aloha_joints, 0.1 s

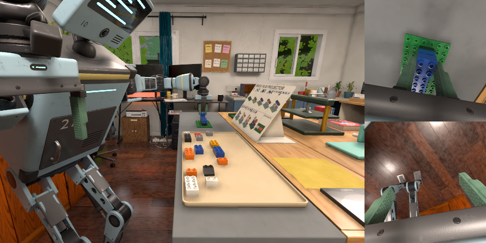R joints 150 65 -95 122 -68 101 -121, 404 -299 1002, -1 0 -100, 0 -100 0, 110. L joints 131 100 -95 85 88 -94 -80, 339 691 868, -1 0 -100, 91 41 0, 30. Torso joints 333. Base. Camera 689 -438 1097, -39 89 -24, 91 41 1
[2.285, 1.739, -1.661, 1.487, 1.536, -1.635, -1.402, 0.28, 2.615, 1.134, -1.652, 2.132, -1.195, 1.763, -2.115, 1.00, 0.333, 0.000, 0.000, 0.000]

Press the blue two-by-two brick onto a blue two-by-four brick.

[2.269, 1.738, -1.681, 1.477, 1.542, -1.601, -1.408, 0.01, 2.615, 1.129, -1.652, 2.130, -1.195, 1.762, -2.112, 1.00, 0.333, 0.000, 0.000, 0.000]
